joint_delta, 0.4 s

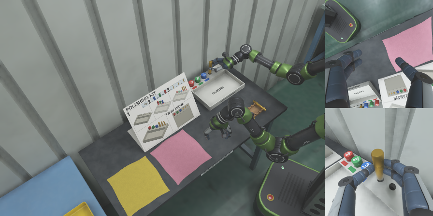R joints 10 31 63 68 -73 27, 816 -190 966, 86 27 -42, 31 -95 1, 16, tips 0 -17 145, 12 16 146, -12 16 146. L joints 11 19 124 -19 -106 -163, 525 341 1062, 0 0 -100, 77 64 0, 76, tips 0 47 146, 12 -46 147, -12 -46 147. Torso joints 635. Base. Camera 252 1104 2321, 38 -49 -78, -84 -53 -8

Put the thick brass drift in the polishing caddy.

R499503486496502495485t500513495i500489496m500488496 L500500500500500500501t500500500i500500500m500500500 B500500500
